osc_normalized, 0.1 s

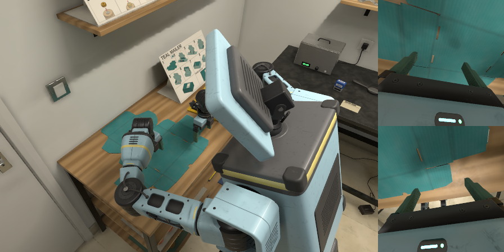R 443 -193 872, -1 5 -100, 0 -100 -5, 110. L 550 59 865, -6 -8 -99, 3 -100 8, 110. Base. Camera 1 549 1802, 40 -57 -72, -81 -58 1

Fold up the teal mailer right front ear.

[0.000, 0.000, 0.000, 0.000, 0.000, 0.000, -1.00, 0.010, -0.039, 0.014, 0.025, -0.025, -0.010, -1.00, 0.000, 0.000, 0.000]
